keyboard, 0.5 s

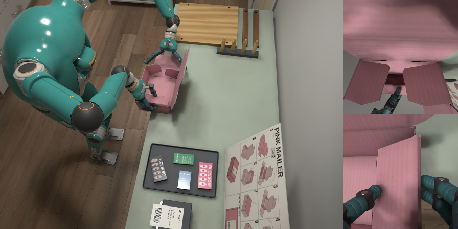R -117 1033 685, 48 87 3, -12 10 -99, 53, tips 0 -36 145, 12 35 147, -12 34 147. L -67 1059 905, -18 58 -79, 97 0 -23, 126, tips 0 102 126, 12 -102 128, -12 -102 129. Base. Camera 1095, -3 86 51, 100 3 0

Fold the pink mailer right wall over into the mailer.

R> x2 thumb 0 1 -1 L> a4 f1 s16
